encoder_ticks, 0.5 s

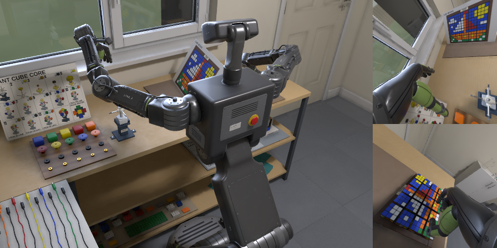R joints 95 63 -122 76 61 -72 116, 493 -573 88, 6 1 -100, 0 -100 -1, 26, tips 16 18 107, 17 76 108, 6 44 74, -10 41 66, -22 40 59. L joints 86 29 -43 47 77 -89 -35, 652 253 339, 0 -1 -100, -67 74 -1, 96, tips 15 12 123, 21 -106 124, 4 -106 125, -13 -107 122, -28 -104 102. Torso joints 409. Base. Camera -831 734 1086, 69 -44 -58, -52 -85 3
3126,2766,662,2909,2739,1227,3370,26,16,18,107,17,76,108,6,44,74,-10,41,66,-22,40,59,3032,2374,1558,2580,2920,1041,1653,96,15,12,123,21,-106,124,4,-106,125,-13,-107,122,-28,-104,102,409,0,0,2048

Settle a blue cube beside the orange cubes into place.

3262,2828,652,2985,2753,1101,3284,27,16,18,107,17,76,108,6,44,74,-10,41,66,-22,40,59,3033,2374,1558,2578,2920,1041,1651,96,15,12,123,21,-106,124,4,-106,125,-13,-107,122,-28,-104,102,409,0,0,2048
